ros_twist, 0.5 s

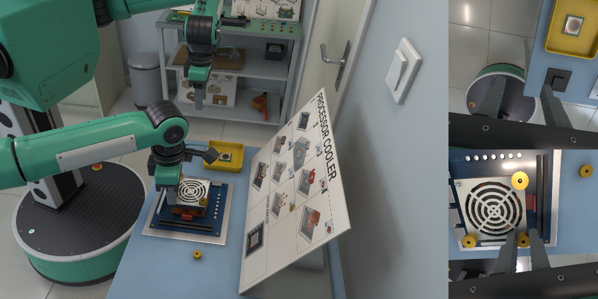R 627 -243 81, 0 0 -100, 37 -93 1, 17. L 552 72 139, 0 -1 -100, 25 -97 1, 48. Camera 909 -684 675, -26 71 -66, 93 37 4

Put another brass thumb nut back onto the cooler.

right_twist: {linear: {x: 0.001, y: -0.001, z: -0.003}, angular: {x: -0.01, y: -0.01, z: -0.60}}
right_gripper: {position: 0.010}
left_twist: {linear: {x: 0.000, y: 0.000, z: 0.000}, angular: {x: 0.00, y: 0.00, z: 0.00}}
left_gripper: {position: 0.048}
